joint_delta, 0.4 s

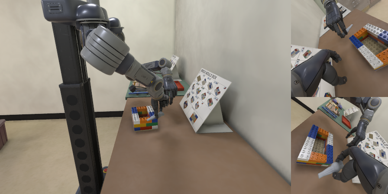R joints 66 81 -129 115 88 -20 -38, 334 -121 107, 7 8 -99, 24 97 10, 40, tips 15 14 124, 24 61 125, 6 77 125, -10 43 56, -22 42 50. L joints 51 34 -80 100 60 -77 -45, 401 61 107, 0 0 -100, -17 99 0, 59, tips 15 -10 124, 24 -83 125, 7 -84 125, -10 -40 66, -22 -39 59. Torso joints 638. Base. Camera 293 -917 465, -2 95 -32, 100 1 -3

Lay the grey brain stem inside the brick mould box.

R426459532486596416322485t501517498i499494498m500491498r500500500l501499500 Lt500500500i500500500m500500500r500500500l500500500
